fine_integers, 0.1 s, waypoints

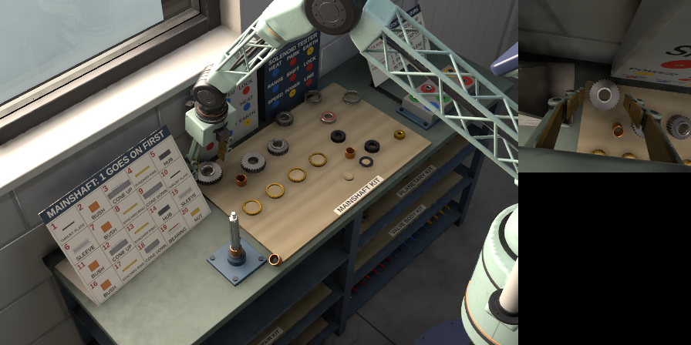R 896 324 71, 17 0 -98, 0 -100 0, 99. Camera -238 1136 1531, 50 -45 -74, -68 -73 -2
89591,32409,7051,31295,-69,2730,9931

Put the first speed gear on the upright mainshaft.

89775,32359,4589,31303,91,2769,9935
